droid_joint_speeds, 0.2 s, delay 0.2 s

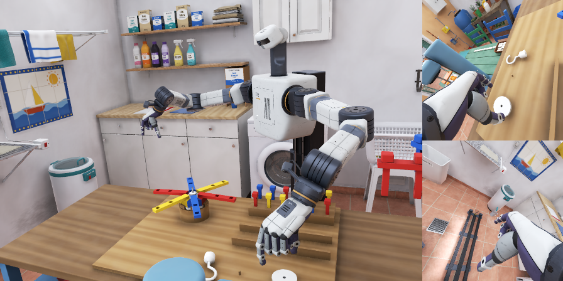R joints 72 51 -61 103 43 -112 94, 582 -339 152, 3 2 -100, 51 -86 0, 72, tips 16 -12 123, 15 105 123, 6 43 75, -10 40 66, -22 39 59. L joints 83 79 -88 51 113 -53 -35, 529 712 88, 1 -1 -100, -100 -2 -1, 47, tips 15 -5 124, 15 -90 125, 6 -44 74, -10 -40 66, -22 -39 60. Torso joints 716. Base. Camera 901 1292 570, -35 -89 -28, -92 38 -8

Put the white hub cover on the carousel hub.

[0.00, -0.01, 0.00, -0.01, 0.00, 0.00, 0.00, 0.26, 0.000, 0.000, 0.000, 0.000, 0.000, 0.000, 0.000, 0.000, 0.000, 0.000, 0.000, 0.000, 0.000, 0.000, 0.000, -0.06, -0.02, 0.01, -0.04, 0.05, 0.04, -0.05, 0.51, 0.000, 0.000, 0.000, 0.000, 0.000, 0.000, 0.000, 0.000, 0.000, 0.000, 0.000, 0.000, 0.000, 0.000, 0.000, 0.000, 0.000, 0.000, 0.00]
